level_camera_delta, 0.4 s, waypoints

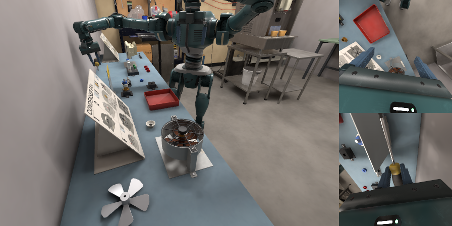R -475 291 1010, 11 99 11, -91 15 -39, 27. L 101 128 811, 0 100 0, 92 0 -39, 110. Base. Camera 508, 0 56 83, 100 0 0

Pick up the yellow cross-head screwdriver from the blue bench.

R551463475497547486474 L500500500 B500500500
